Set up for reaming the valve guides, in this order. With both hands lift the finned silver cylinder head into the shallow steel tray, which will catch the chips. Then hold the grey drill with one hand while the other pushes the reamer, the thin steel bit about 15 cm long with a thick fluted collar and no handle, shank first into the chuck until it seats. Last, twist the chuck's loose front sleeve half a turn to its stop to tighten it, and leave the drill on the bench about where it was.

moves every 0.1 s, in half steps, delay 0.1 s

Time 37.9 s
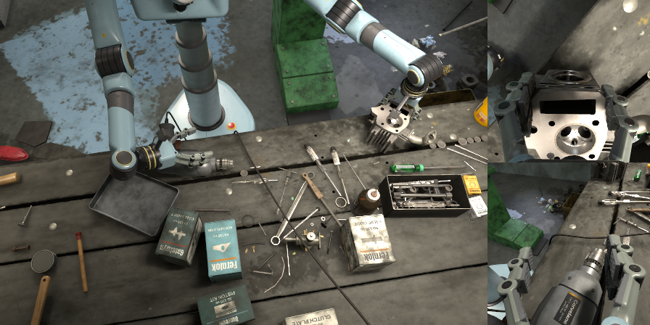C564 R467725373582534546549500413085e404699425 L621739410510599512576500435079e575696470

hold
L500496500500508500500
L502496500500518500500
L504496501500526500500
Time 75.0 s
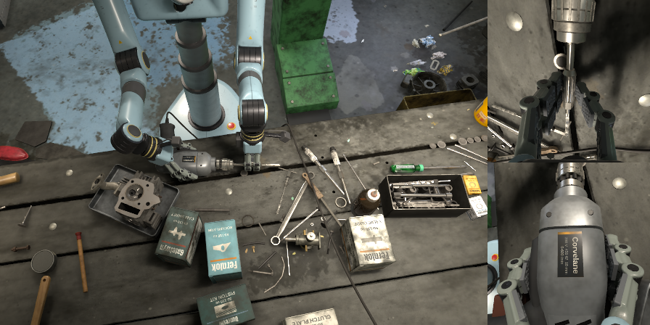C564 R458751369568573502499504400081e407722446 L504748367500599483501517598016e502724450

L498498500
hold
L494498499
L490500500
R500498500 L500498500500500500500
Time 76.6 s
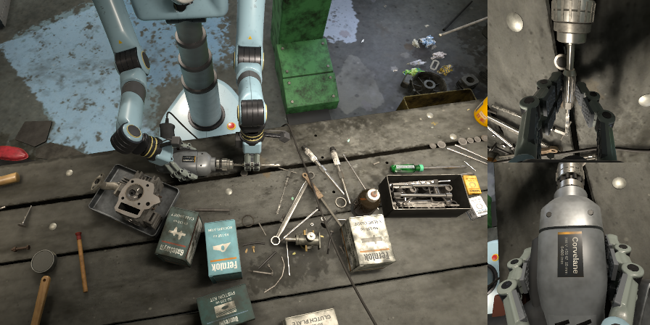C564 R457751369568573502499504400081e407722446 L504747367500599483501517599016e501724450

L490498500
L486500501
R500498500500500500500 L500500500
L502500501
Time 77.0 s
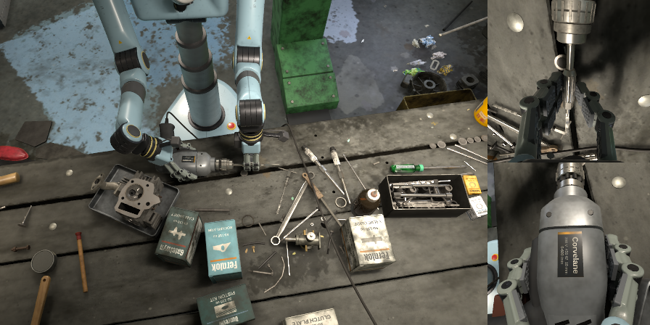C564 R457751369568573502498504400081e407722446 L504747367501599483501517599016e501724450

hold
R502498501
hold
L500498500
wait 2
L502498501
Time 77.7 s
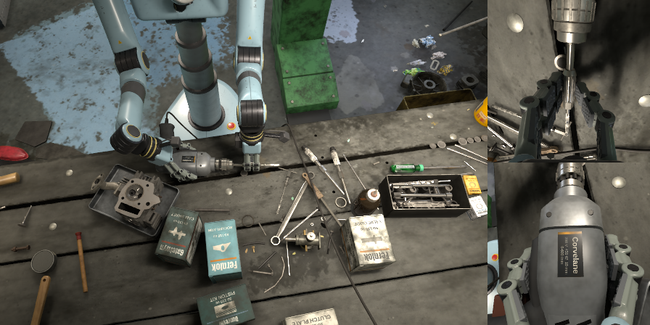C564 R457751369568573502499504400081e407722446 L504747367500599483501517599016e501724450

L500498502
hold
hold
L500498500
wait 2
L499498502
hold
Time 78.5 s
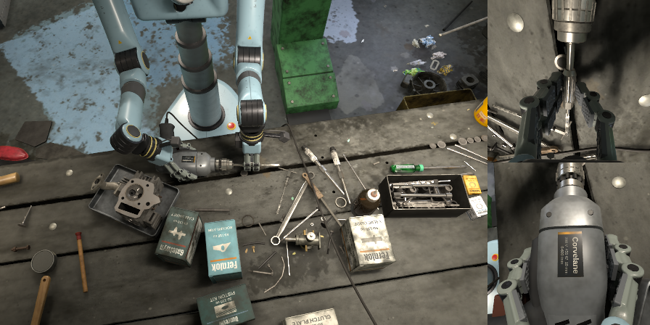C564 R457751369568573502499504400081e407722446 L504747367500599483501517599016e501724450

L500498502
L500498500
L498498500
L496498501
L492500502
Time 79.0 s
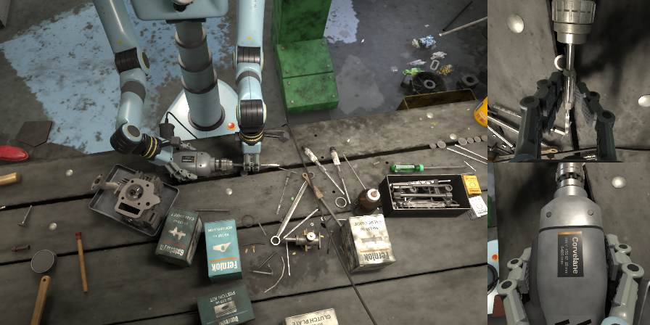C564 R457751369568573502499504400081e407722446 L504747367500599483501517599016e501724450

L492500502
L494498501
hold
hold
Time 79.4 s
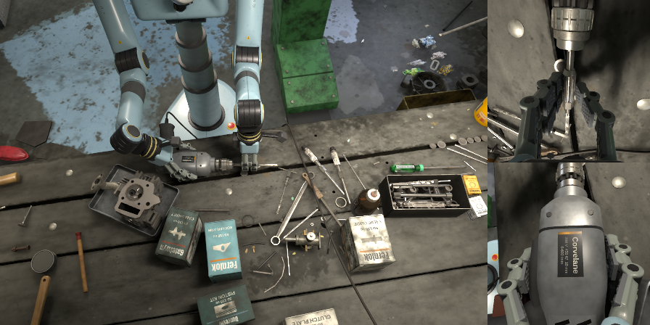C564 R457751369568573502499504400081e407722446 L502747367500599483501517599016e500724450

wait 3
L502498501
hold
hold
L492498502498500500500
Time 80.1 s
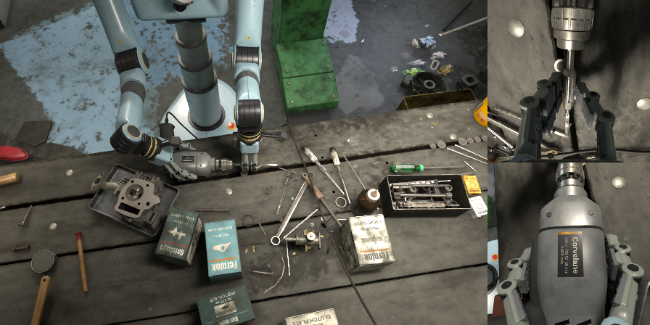C564 R457751369568573502499504400081e407722446 L502747367500599483501517599016e500724450

L484498502
L480498503
L480498503
L482498502
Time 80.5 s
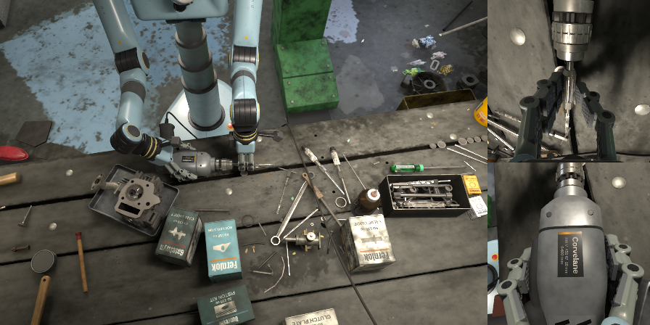C564 R457751369568573502499504400081e407722446 L499747367500598482501518598016e496724451

L484498502
L482498500
L478498501
L476498502
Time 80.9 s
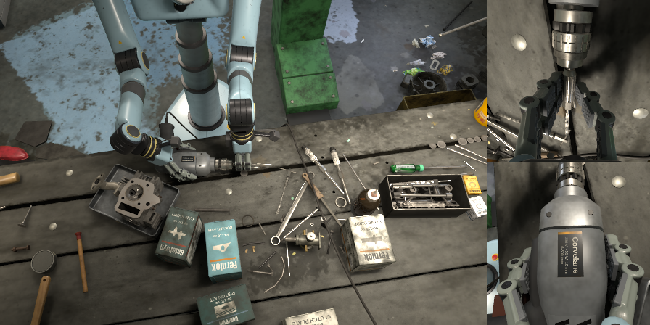C564 R456751369568573502498504400081e407723446 L497747367502598482501518598016e494723451

R509500502 L476498502
L478498503
L476498504
hold
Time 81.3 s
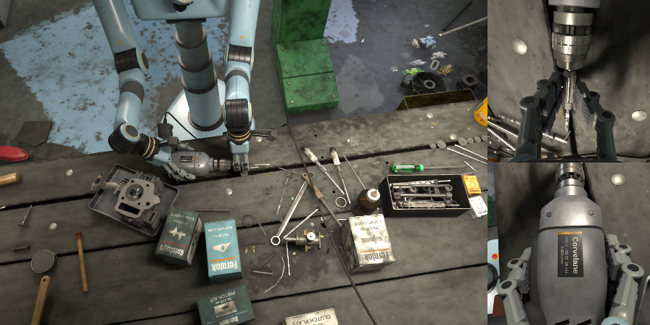C564 R456751369568573502498504400081e406723446 L496747367503598482500518598016e493723451

hold
hold
R509500502 L490498502
R504500501 L499498502
L502496501
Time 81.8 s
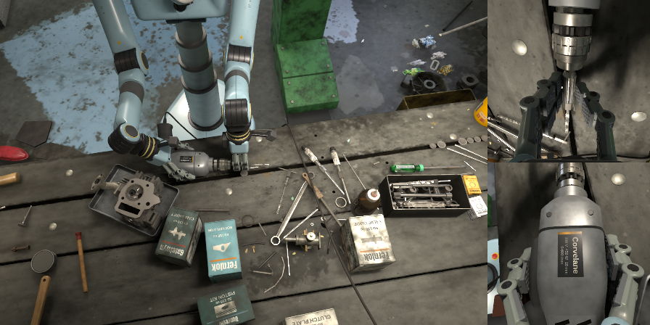C564 R456751369568573502499504400081e406723446 L496747367502598482500518598016e493723451

R502500501 L504496501
hold
hold
hold
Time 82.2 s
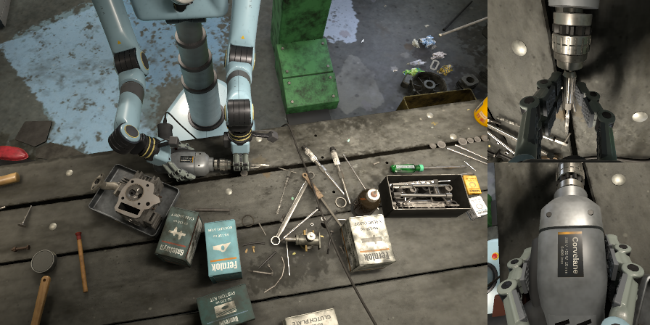C564 R456751369568573502499504400080e406723446 L496748367501598482501518598016e494724451

hold
R502500501
L502496501
hold
hold
L500498502
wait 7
L500498500500500500538
hold
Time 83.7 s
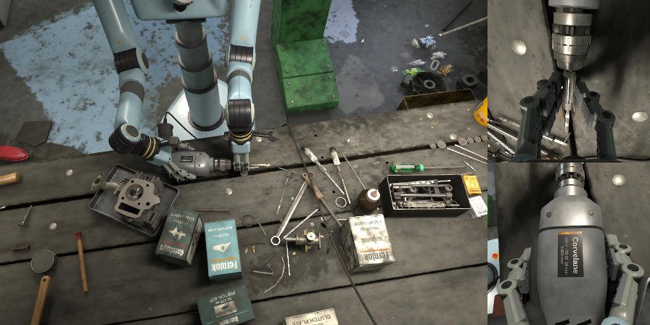C564 R456751369568573502499504400080e406722446 L496748367501598482501518598016e495724451

hold
L500500502
hold
R502500501
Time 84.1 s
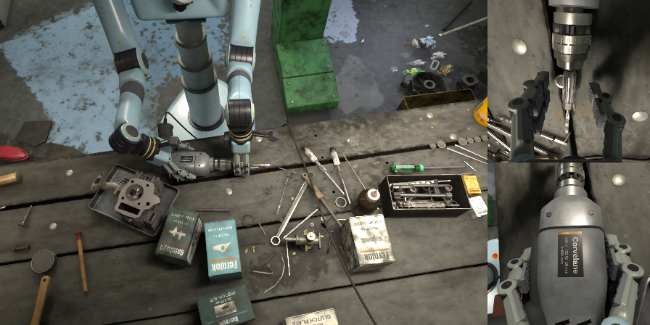C564 R456751369568573502499504400080e406722446 L497748367500598482501518598054e495724451

L496500501500500502500
L486500501509502512500
L474500502516502523500
L465500500519502528500
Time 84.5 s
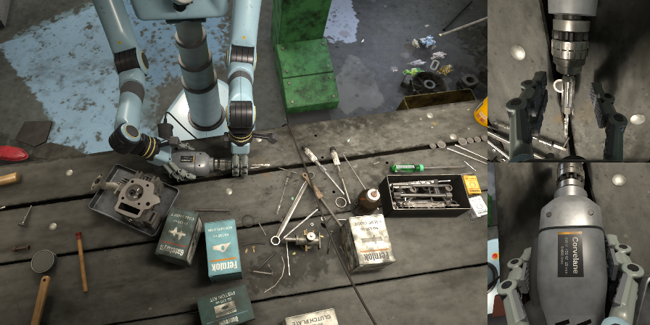C564 R456751369568573502499504400080e407722446 L494748367494599486501514599054e496723450

L463502500521500530500
L466500502519500528500
L470500503516502525500
L478500501513502520500
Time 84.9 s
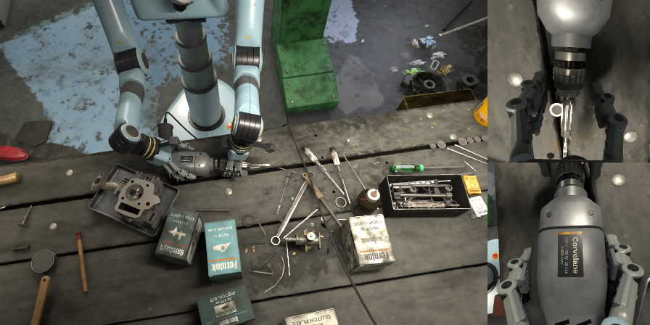C564 R456751369568573502499504400080e406722446 L487748368474597501500499600054e500718444

L484500500509500514500
L490498500504500507500
hold
hold
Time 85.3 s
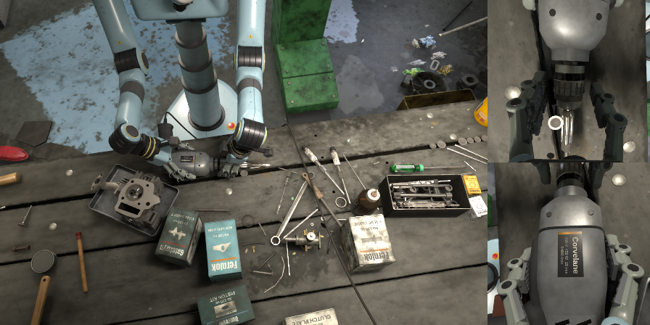C564 R456751369568573502499504400080e406722446 L484748367466594507501493600054e502715441

L500500500500500500460
L500500500500500500460
L500500502500500500460
L500498502500500500460
L500498500500500500463
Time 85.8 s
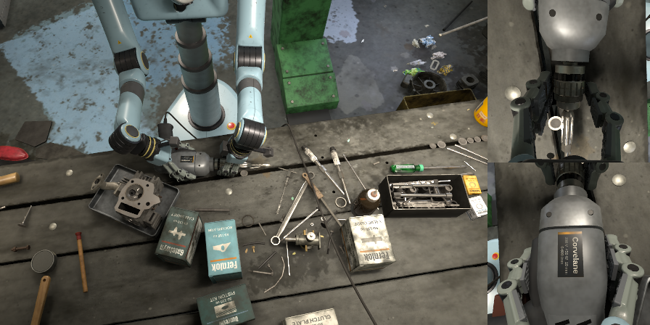C564 R456751369568573502499504400080e406722446 L484749367466594507501493600037e502715441

hold
hold
hold
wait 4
L500498500484500500500
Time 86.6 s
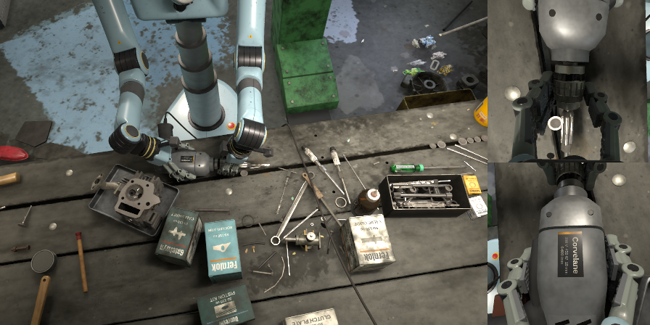C564 R456751369568573502499504400080e406722446 L484749367466594507501493600037e502715441

L500498500467500501500
L500498500457500502500
L500498498453500501500
L500496498449502502500
